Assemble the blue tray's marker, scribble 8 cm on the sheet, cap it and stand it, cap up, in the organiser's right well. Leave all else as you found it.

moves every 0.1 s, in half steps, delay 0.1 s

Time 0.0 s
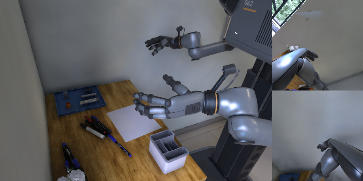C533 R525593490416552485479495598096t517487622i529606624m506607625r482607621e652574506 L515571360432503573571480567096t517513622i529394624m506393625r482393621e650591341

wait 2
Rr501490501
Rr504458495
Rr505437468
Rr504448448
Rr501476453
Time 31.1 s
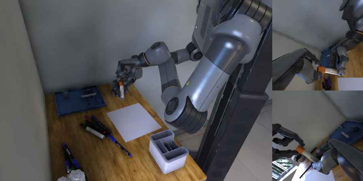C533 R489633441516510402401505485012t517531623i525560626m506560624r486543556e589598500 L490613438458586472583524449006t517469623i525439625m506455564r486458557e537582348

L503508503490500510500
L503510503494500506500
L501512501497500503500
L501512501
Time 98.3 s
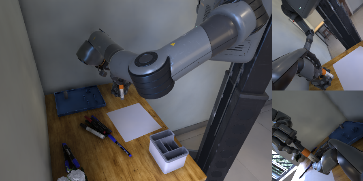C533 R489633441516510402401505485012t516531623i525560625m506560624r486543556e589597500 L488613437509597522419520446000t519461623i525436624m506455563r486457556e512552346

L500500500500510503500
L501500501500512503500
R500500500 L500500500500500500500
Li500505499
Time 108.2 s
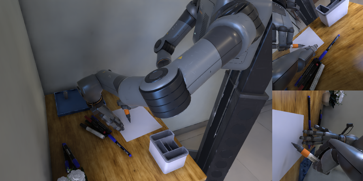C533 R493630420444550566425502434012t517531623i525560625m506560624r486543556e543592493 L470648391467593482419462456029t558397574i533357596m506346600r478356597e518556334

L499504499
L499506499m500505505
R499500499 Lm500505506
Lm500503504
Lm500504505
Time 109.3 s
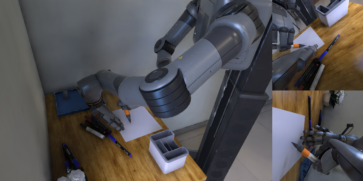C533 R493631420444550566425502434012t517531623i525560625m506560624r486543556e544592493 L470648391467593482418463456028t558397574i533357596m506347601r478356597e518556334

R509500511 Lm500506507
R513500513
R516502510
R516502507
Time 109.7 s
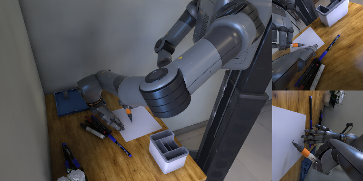C533 R496631423443550566425502434012t517531623i525560625m506560624r486543556e545593496 L470648391468593482418463456028t558397574i533357596m506347601r478356597e518556334

R516500504 Lm500505505
R516500504
R516500507
R514500511 Lm500506506
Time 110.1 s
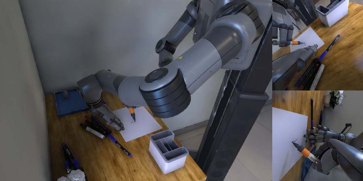C533 R500631424443550566425502434012t517531623i525560625m506560624r486543556e546594497 L470648391468593482418463456028t558397574i533357596m506347601r478356597e518556334

R512500514
R510500513
R509502514 Lm500506507
R509502514e497498511 L497504497
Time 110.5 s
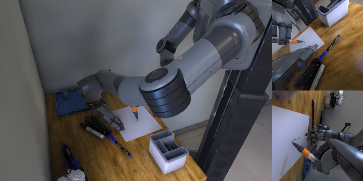C533 R502631427443550566425502434012t517531623i525560625m506560624r486543556e547594500 L470648391468593482418463456028t558397574i533357596m506347601r478356597e518556334

R511500511
R513500510
R516500507
R517500505i499489496
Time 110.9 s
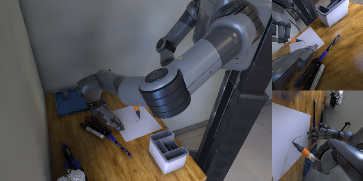C533 R505631429443550566425502434012t517531623i525560625m506560624r486543556e548594502 L470648391468593482418463456028t558397574i533357596m506347601r478356597e518556334

R516500504
R514500505
R514500508
R513500513
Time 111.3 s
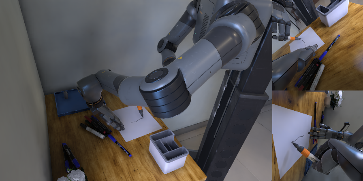C533 R509631430443550566425502434012t517531623i525559625m506560624r486543556e549594503 L470648391468593482418463456028t558397574i533357596m506347601r478356597e518556334

R509502511 Lm500507507
R506496508
R501486504
R499476501 L497496497
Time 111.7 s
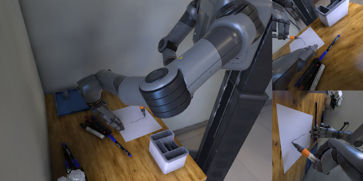C533 R511630432443550566425502434012t517531623i525559625m506560624r486543556e550594505 L470648391468593482418463456028t558397574i533357596m506347602r478356597e518556334

R499466499e510504501 L497474497m500506506
R499468499e521510501 L499454499
R500482500e520510500 L500442500m500497497
Re514508500 L501450499m500494494
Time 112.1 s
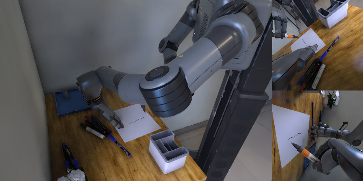C533 R510624432444550566425502434012t517531623i525559625m506560624r486543556e553596506 L470641391466592481419461456025t558397574i533357596m506353608r478356597e519552331

L500474500
L499494501500500500500
hold
hold
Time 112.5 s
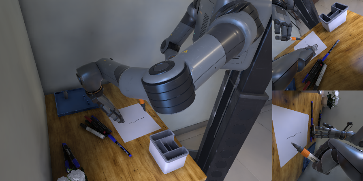C533 R510624432444550566425502434012t517531623i525559625m506560624r486543556e554596506 L470636391466592481419461456028t558397574i533357596m506348602r478356597e519550330

hold
hold
Lt509506503i500504505m500505505r500501501
Lt522530519i498514515m500539522r502519514
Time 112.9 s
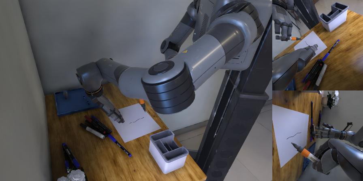C533 R510624432444550566425502434012t517531623i525559625m506560624r486543556e554596506 L470636391466592481419461456028t559398574i533358597m506348603r478356597e519550330

Lt516559537i497526522m500587512r507569520
Lt485584546i497527520m500596476r509597488
Lt443586533i497525514m500567455r506580454
Lt444562514r502537451
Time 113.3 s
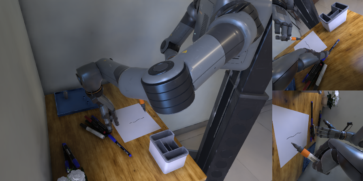C533 R510624432444550566425502434012t517531623i525559625m506560624r486543556e554596506 L470636391466592481419461456034t568465617i530384619m506444603r486442607e519551330

Lt466531501
Lt487514496m500502493r500500493
Lt493506498m500500495r500500498
hold
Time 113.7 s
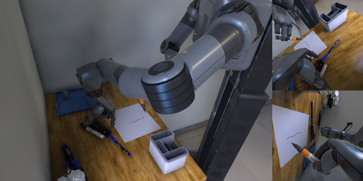C533 R510624432444550566425502434012t517531623i525559625m506560624r486543556e554596506 L470636391466592481419461456069t521511623i529395624m506456577r487460567e519551330

Lm500500499
hold
hold
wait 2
R497494500493504493500t502519494i499488496m500493498 L490498507510494501500t500495502i499510502
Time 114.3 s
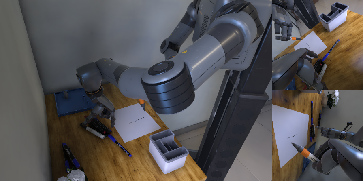C533 R510624432444550566425502434012t517531623i525559625m506560624r486543556e554596506 L470636391466592481419461456071t517513622i529395624m506456575r487460567e519551330

R490488502483508486500t503523492i499485495m500491497 L480496517518486501500t500489502i498515502
R483480503471512481500t503524491m500491496 L468494527530476501500t500489502i499515501
R476474505461516474500t504525491i499484494m500489495 L455492540540470502500t500490500i499510499
R473468505454520470500 L446492553541468504500t500490500i499509500
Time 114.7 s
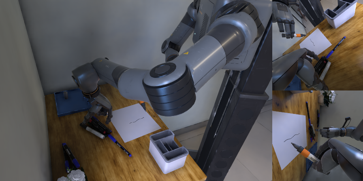C533 R508621432455566560421501439012t516531623i525559625m506560624r486543556e557597507 L465635396467594493426470439052t517502624i527410625m506456575r487460567e520553330

R472466506450520468500 L439490563538466507500t500490500i499511500
R470470508449518470500 L433492572534468508500t500488500i499512500
R470472510450518474500 L430492577528472508500t500490500i499511500
R472470512449520475500e531506508 L428494583527470507500t500491500i500505500e475526548
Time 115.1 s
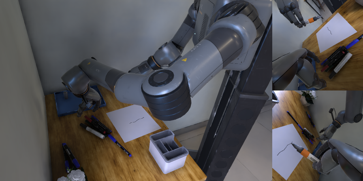C533 R502615433484594530412500453012t517531623i525559625m506559624r486543556e563599509 L449633413462592511447488416031t517488624i526425625m506456575r487460567e517559337

R472472512445520477500e535508507 L426494587526468508500t500492500i500504500e475524554
R473474510443520478500e541510504 L429494584524470510500t500492500e478524557
R475476512446518481500e544512498 L432494582521470510500t500498499i499508498m500500499r500500499
R475480512443518484500e551510496 L432496582520468511500i500501500m500499500r500500499
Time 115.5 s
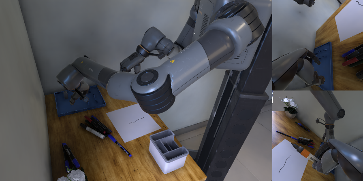C533 R497610434501600494406499465012t517531623i525559625m506559624r486543556e572601509 L435632430456588517465501406021t517480624i526429625m506456575r487460567e512564350

R475488512440520484500 L436502580517468511500t500497499i500503499m500499500
R475496512440520487500 L443506570514472511500t501488498i500508498m500500498r500500498
R478502512443518490500 L454510559511476508500t500500501i500499500m500501500r500500501
R479504510440518492500 L461512549510478507500t500501501i501496501r500500501
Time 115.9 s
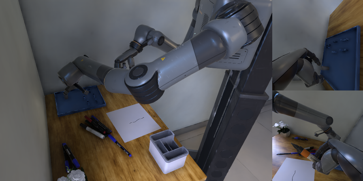C533 R492608435508587451402498480012t517531623i525559625m506559624r486543556e584603507 L422633446447583516487511401012t517474622i525436623m506456574r487460565e509568365

R477506509438518492500 L464510543507480507500
R479508510438518495500 L475508531504486507500
R479508510441518498500 L486506520503492506500
R480508506441518498500 L494502509
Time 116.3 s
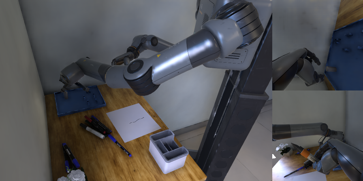C533 R487608436502555416400496495012t517531623i525559625m506559624r486543556e595604503 L415635454442580513498515401018t517478624i526430625m506457575r487460567e508570374

R480510503439518499500
R482510505441516501500e517500486 L500500500500500500500
R483510506446516504500e510502481
R486506503458514503500e504504482
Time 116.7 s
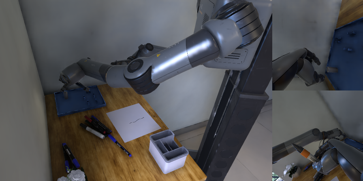C533 R482609437490513401400496509012t517531623i525559625m506559624r486543556e599604500 L415635455441580513499516401018t517478624i526430625m506457575r487460567e508570375

R490504502470508502500e498502490
Re496500499
hold
R500500500499500499500 L500500500
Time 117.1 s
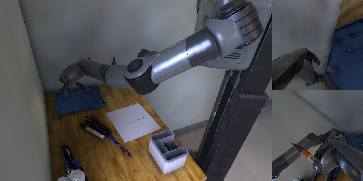C533 R480609437485495401401497515012t517531623i525559625m506559624r486543556e599604499 L415635455441580513499516401018t517478624i526430625m506457575r487460567e508570375

hold
R501498499500500500500
R501498499
hold
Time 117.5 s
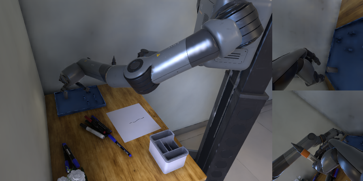C533 R480609437485495401401497515012t517531623i525559625m506559624r486543556e599604499 L415635455441580513499516401018t517478624i526430625m506457575r487460567e508570375

hold
L500510500
L500524500
L501534501
L500540503t500496500i500502500
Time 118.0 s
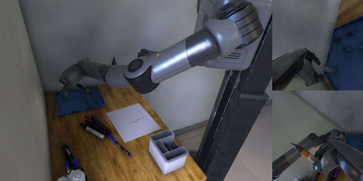C533 R480609437485495401401497515012t517531623i525559625m506559624r486543556e599604499 L415639455441580513499516401018t517478624i526430625m506457575r487460567e509571378

L499534501t500494500i500504500
L501524501
L501514499t500495500i500504500
L500506500t500496500i500504500
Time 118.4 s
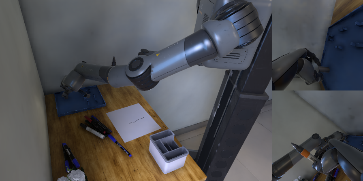C533 R480609437485495401401497515012t517531623i525559625m506559624r486543556e599604499 L415645455441580513499516401011t517472624i525433625m506457575r487460567e510572383

Lt500496500i500504500
L500500500t500496500i500504500
Lt500495500i500505500
Lt500497499i500503499
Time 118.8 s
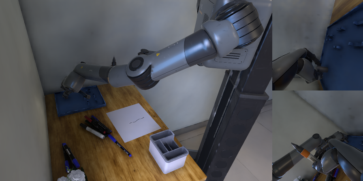C533 R480609437485495401401497515012t517531623i525559625m506559624r486543556e599604499 L415646455441580513499516401005t517469624i525437625m506457575r487460567e510572384

Lt501494498i500506498m500500498r500500498
Lt501492497i499508497m500500497r500500497
hold
Lt501491497i499509497m500500497r500500497
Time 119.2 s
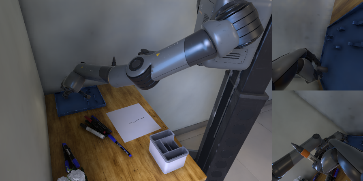C533 R480609437485495401401497515012t517531623i525559625m506559624r486543556e599604499 L415646455441580513499516401003t516467623i525438625m506457572r487460564e510572384

Lt502491498m500500497r500500497
Lm500500497
Li499510497m500500497r500500497
Lm500500497
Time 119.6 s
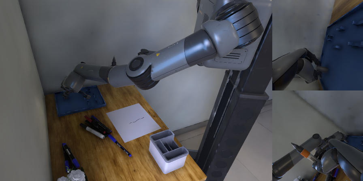C533 R480609437485495401401497515012t517531623i525559625m506559624r486543556e599604499 L415646455441580513499516401003t516467623i525438624m506457569r487460561e510572384

L500496500t503490497m500500497r500499497
L500480500
L504460499500502500500m500499497r500499498
L514432497500506500500e489480428
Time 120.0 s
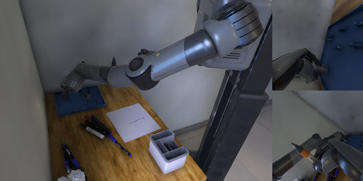C533 R480609437485495401401497515012t517531623i525559625m506559624r486543556e599604499 L415643455441580513499516401003t516467623i525439625m506456566r487459558e509571379

Rt505526490m500491496 L527408493500512500500
L537396488500516500500m500499499r500499499
L542394488500520500500
L544398489500520500500
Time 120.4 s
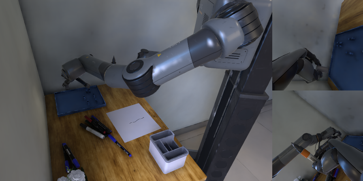C533 R480609437485495401401497515012t517531623i525559625m506559624r486543556e599604499 L421623453443580518490515402003t516467623i525439625m506455563r487458557e508564361

L542404488501520499500
L551410485500520497500
L559408482499522499500
L566410481500522500500e513460443
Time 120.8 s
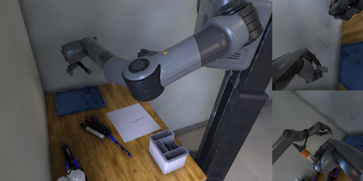C533 R480609437485495401401497515012t517531623i525559625m506559624r486543556e599604499 L432603450446580526476515404004t516467623i525439625m506455563r486457557e509557348

L572412481501522499500e516460446
L575412481500524497500e518460450
L575412478499524499500e518460456
L575414478499524499500e521464459
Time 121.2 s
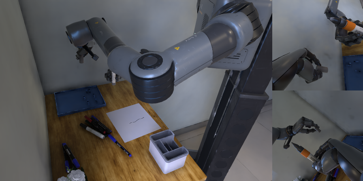C533 R480609437485495401401497515012t517531623i525559625m506559624r486543556e599604499 L448583446451580534460515409004t516467623i525439625m506455563r486457557e513548336

L576420479500524497500e521468464
L573440479501524499500e522476469
L570462479501522499500
L565484482500518497500
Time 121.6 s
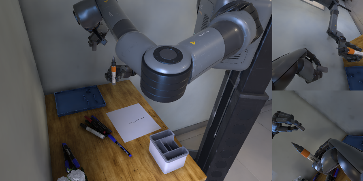C533 R480609437485495401401497515012t517531623i525559625m506559624r486543556e599604499 L464569441458580542446515417004t516467623i525439625m506455563r486457557e519542328

L558500484499516499500
L551506485500514500500
L545506488501512499500
L532504490
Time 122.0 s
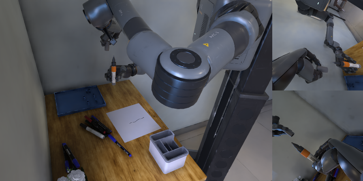C533 R480609437485495401401497515012t517531623i525559625m506559624r486543556e599604499 L476568437463581546437515424004t516467623i525439625m506455563r486457557e524542323

L520504494500504500500
L510502498
L503500500499502499500
L500500500
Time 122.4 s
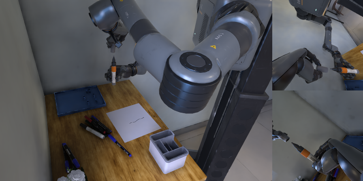C533 R480609437485495401401497515012t517531623i525559625m506559624r486543556e599604499 L480569436465581547435515425004t516467623i525439625m506455563r486457557e525542322

hold
hold
hold
hold
L500504503501500499500t504486496i499515495
